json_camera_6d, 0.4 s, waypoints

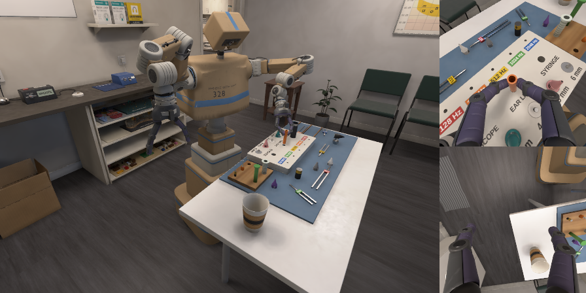R -173 -8 791, -2 87 49, 78 -29 55, 126, tips 0 -74 146, 0 74 147. L 345 -71 1201, 9 96 -25, -99 6 -12, 9, tips 0 13 146, 0 -13 146. Base. Camera 634, 2 -87 -49
{"right": {"position": [-0.173, -0.008, 0.791], "rotation": [-0.621, -0.395, 0.677, 0.784, -0.293, 0.548], "gripper": 0.126, "thumb": [0.000, -0.074, 0.146], "index": [0.000, 0.074, 0.147]}, "left": {"position": [0.345, -0.071, 1.201], "rotation": [0.106, -0.260, -0.960, -0.991, 0.055, -0.125], "gripper": 0.009, "thumb": [0.000, 0.013, 0.146], "index": [0.000, -0.013, 0.146]}, "base": [0.000, 0.000, 0.000]}

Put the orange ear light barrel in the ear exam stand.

{"right": {"position": [-0.173, -0.008, 0.791], "rotation": [-0.621, -0.394, 0.678, 0.784, -0.292, 0.548], "gripper": 0.126, "thumb": [0.000, -0.074, 0.146], "index": [0.000, 0.074, 0.147]}, "left": {"position": [0.345, -0.066, 1.204], "rotation": [0.101, -0.263, -0.960, -0.991, 0.062, -0.121], "gripper": 0.000, "thumb": [0.000, -0.008, 0.135], "index": [0.000, 0.017, 0.129]}, "base": [0.000, 0.000, 0.000]}
